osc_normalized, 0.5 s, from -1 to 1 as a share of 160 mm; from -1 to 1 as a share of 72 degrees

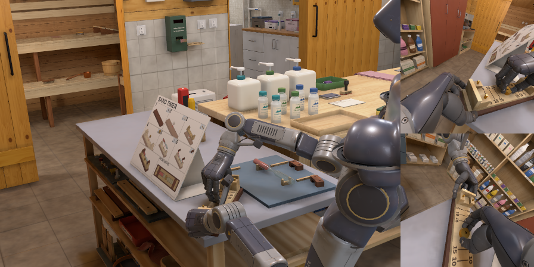R 596 -198 848, 0 0 -100, 19 98 0, 18, tips 15 29 124, 24 63 125, 6 62 125, -10 40 64, -21 39 57. L 572 -72 827, 15 -75 -64, -98 -20 0, 35, tips 15 -12 124, 15 -79 125, 6 -45 63, -10 -43 56, -22 -42 51. Base. Camera -52 979 1494, 49 -82 -31, -86 -50 -5

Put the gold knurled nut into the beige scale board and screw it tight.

[0.000, 0.000, 0.000, -0.006, 0.004, -0.765, 0.93, 0.003, 0.006, -0.003, -0.001, -0.006, -0.001, -0.002, -0.006, 0.000, 0.001, 0.000, -0.025, 0.000, 0.005, -0.023, 0.000, 0.000, 0.000, 0.000, 0.000, 0.000, 0.59, 0.000, 0.000, 0.000, 0.000, 0.000, 0.000, 0.000, 0.000, 0.000, 0.000, 0.000, 0.000, 0.000, 0.000, 0.000, 0.000, 0.000, 0.000]
